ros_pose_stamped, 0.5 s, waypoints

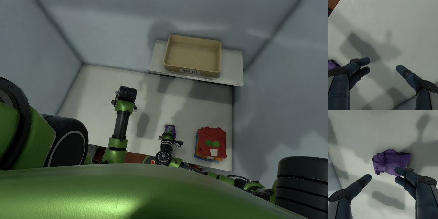R 301 24 98, 46 0 -89, -89 -1 -46, 50, tips 0 -34 146, 12 33 147, -12 33 147. L 422 282 172, 0 0 -100, 74 67 0, 56, tips 0 37 146, 12 -36 147, -12 -36 147. Base. Camera 89 11 967, 39 7 -92, 19 -98 0
right_pose: {position: {x: 0.3005, y: 0.0239, z: 0.0985}, orientation: {x: -0.692, y: 0.682, z: -0.168, w: 0.167}}
right_gripper: {position: 0.0497}
right_thumb: {thumb_x: 0.0000, thumb_y: -0.0342, thumb_z: 0.1456}
right_index: {index_x: 0.0115, index_y: 0.0325, index_z: 0.1469}
right_middle: {middle_x: -0.0115, middle_y: 0.0327, middle_z: 0.1470}
left_pose: {position: {x: 0.4216, y: 0.2824, z: 0.1716}, orientation: {x: -0.406, y: -0.914, z: -0.001, w: 0.000}}
left_gripper: {position: 0.0564}
left_thumb: {thumb_x: 0.0000, thumb_y: 0.0372, thumb_z: 0.1457}
left_index: {index_x: 0.0115, index_y: -0.0364, index_z: 0.1467}
left_middle: {middle_x: -0.0115, middle_y: -0.0362, middle_z: 0.1466}
base: {forward: 0.0000, left: 0.0000, turn_left: 0.000}

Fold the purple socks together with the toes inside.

right_pose: {position: {x: 0.3260, y: 0.0237, z: 0.1085}, orientation: {x: -0.709, y: 0.704, z: -0.039, w: 0.035}}
right_gripper: {position: 0.0502}
right_thumb: {thumb_x: 0.0000, thumb_y: -0.0345, thumb_z: 0.1456}
right_index: {index_x: 0.0115, index_y: 0.0330, index_z: 0.1469}
right_middle: {middle_x: -0.0115, middle_y: 0.0332, middle_z: 0.1469}
left_pose: {position: {x: 0.4216, y: 0.2822, z: 0.1708}, orientation: {x: -0.406, y: -0.914, z: -0.001, w: 0.000}}
left_gripper: {position: 0.0561}
left_thumb: {thumb_x: 0.0000, thumb_y: 0.0378, thumb_z: 0.1458}
left_index: {index_x: 0.0115, index_y: -0.0373, index_z: 0.1466}
left_middle: {middle_x: -0.0115, middle_y: -0.0363, middle_z: 0.1464}
base: {forward: 0.0004, left: 0.0002, turn_left: 0.000}
